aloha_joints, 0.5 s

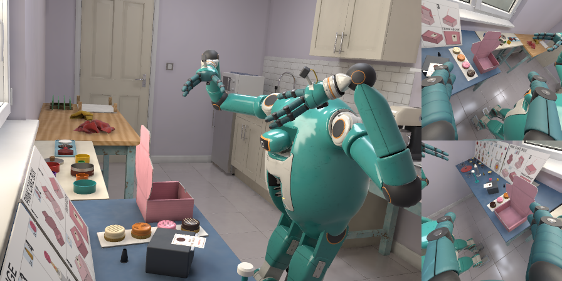R joints 51 77 4 122 116 -72 94, 389 -170 423, 35 78 -52, 87 -48 -13, 126, tips 0 -75 146, 12 74 147, -12 74 147. L joints 22 70 49 127 -64 87 -62, 328 294 429, 57 -68 -46, -55 -73 40, 126, tips 0 75 145, 12 -74 147, -12 -74 147. Torso joints 479. Base. Camera 895 1283 560, -35 -91 -21, -94 34 9
[0.382, 1.228, 0.852, 2.217, -1.118, 1.513, -1.082, 1.00, 0.000, 0.075, 0.145, 0.012, -0.074, 0.147, -0.012, -0.074, 0.147, 0.895, 1.336, 0.070, 2.123, 2.029, -1.252, 1.638, 1.00, 0.000, -0.075, 0.146, 0.012, 0.074, 0.147, -0.012, 0.074, 0.147, 0.479, 0.000, 0.000, 0.000]

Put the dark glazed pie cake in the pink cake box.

[0.424, 1.371, 0.560, 2.235, -1.234, 1.413, -1.018, 0.81, 0.000, 0.060, 0.146, 0.012, -0.057, 0.147, -0.012, -0.057, 0.147, 0.855, 1.345, 0.009, 2.082, 1.967, -1.291, 1.566, 0.81, 0.000, -0.060, 0.145, 0.012, 0.057, 0.147, -0.012, 0.057, 0.147, 0.479, 0.000, 0.000, -0.001]
